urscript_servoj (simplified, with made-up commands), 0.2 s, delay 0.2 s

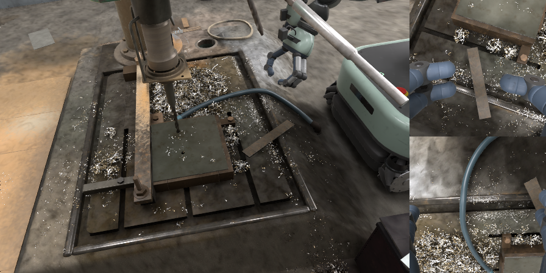R joints 1 76 6 0 -76 -91, 463 -176 208, 0 0 -100, 0 100 0, 126, tips 0 -75 146, 12 74 147, -12 74 147. L joints -27 74 43 -33 -53 148, 579 14 230, 55 20 -81, 29 -96 -5, 43, tips 0 31 129, 12 -29 130, -12 -29 130. Torso joints 165. Camera 834 674 730, -4 -70 -71, -99 15 -9
right: servoj([0.0145, 1.3273, 0.006, -0.0005, -1.3273, -1.5853])
right: rq_move(0)
right: set_thumb([0.000, -0.075, 0.146])
right: set_index([0.012, 0.074, 0.147])
right: set_middle([-0.012, 0.074, 0.147])
left: servoj([-0.4793, 1.2939, 0.043, -0.5688, -0.9298, 2.5865])
left: rq_move(168)
left: set_thumb([0.000, 0.031, 0.129])
left: set_index([0.012, -0.029, 0.130])
left: set_middle([-0.012, -0.029, 0.130])
set_torso([0.165])

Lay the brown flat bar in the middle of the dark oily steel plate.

right: servoj([0.0148, 1.3095, 0.009, -0.0005, -1.3095, -1.5856])
left: servoj([-0.4797, 1.2759, 0.046, -0.5760, -0.9149, 2.5982])
left: rq_move(167)
left: set_index([0.012, -0.030, 0.130])
left: set_middle([-0.012, -0.030, 0.130])
set_torso([0.133])
